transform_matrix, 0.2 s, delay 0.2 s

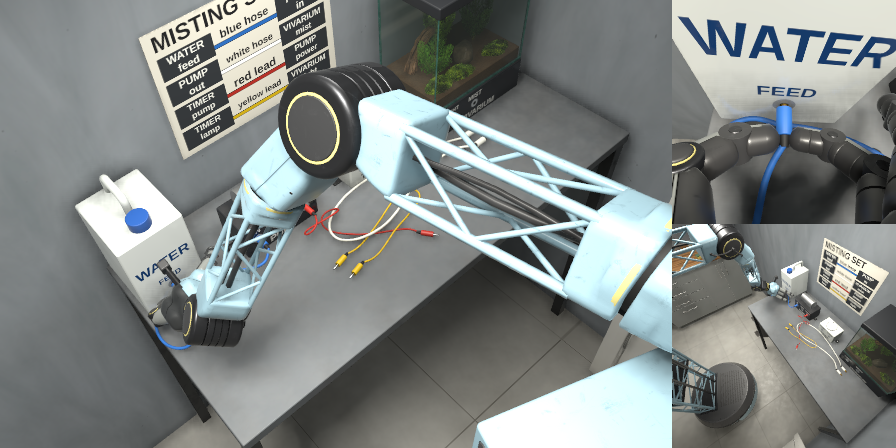R 786 506 39, 75 19 -64, 31 -95 8, 7, tips 0 -16 158, 30 94 176, 0 14 160, -30 94 177. Camera -18 392 1106, 61 -17 -78, -36 -93 -8
matrix: 0.587 0.311 0.747 0.786 0.254 -0.948 0.195 0.506 0.769 0.075 -0.635 0.039; gripper: 0.007; thumb: 0.000 -0.016 0.158; index: 0.030 0.094 0.176; middle: 0.000 0.014 0.160; ring: -0.030 0.094 0.177

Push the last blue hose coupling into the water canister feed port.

matrix: 0.586 0.312 0.748 0.799 0.254 -0.947 0.195 0.510 0.769 0.076 -0.634 0.037; gripper: 0.000; thumb: 0.000 -0.001 0.149; middle: 0.000 -0.011 0.145; ring: -0.030 0.093 0.177
